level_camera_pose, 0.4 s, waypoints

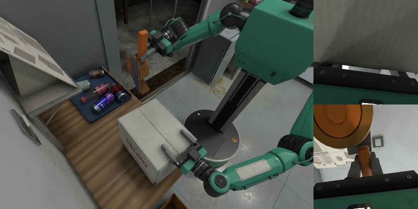R -30 417 559, -75 27 -61, 64 4 -77, 22. L 119 593 282, -64 2 76, -76 0 -64, 94. Base. Camera 1667, 7 79 60, 100 -9 0
R492604390425527439564504423022 L530648320436502576424500436094 B500500500

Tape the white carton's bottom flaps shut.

R489608385425527439564504423000 L530650320436502576424500436094
